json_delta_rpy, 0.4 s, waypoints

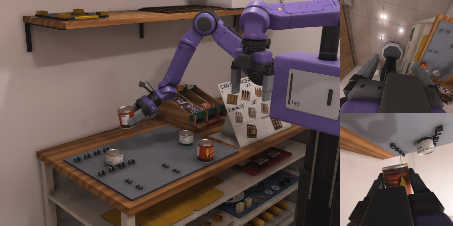R 421 -658 1030, 78 -33 -53, 35 93 -6, 67. L 490 -16 1288, 0 0 -100, 0 -100 0, 94. Base. Camera 1450 620 1599, -67 -67 -31, -71 70 1

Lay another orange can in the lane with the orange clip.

{"right": {"position": {"x": -171.7, "y": -38.4, "z": 33.5}, "rotation": {"roll": 4.2, "pitch": 27.2, "yaw": 3.6}, "grip": 0.61}, "left": {"position": {"x": -0.7, "y": -1.1, "z": 0.2}, "rotation": {"roll": 0.0, "pitch": -0.1, "yaw": 0.0}}, "base": {"forward": -0.1, "left": 0.0, "turn_left": 0.0}}
